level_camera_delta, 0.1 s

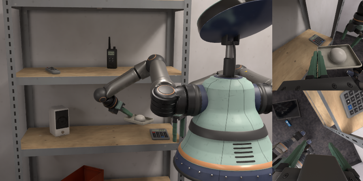R 216 542 1501, 0 100 0, 52 1 86, 80. L -30 437 1539, 56 57 60, 74 -2 -67, 2. Camera 619, 0 20 98, 100 -1 0

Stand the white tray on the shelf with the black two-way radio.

R502499499 L478454487500484500498
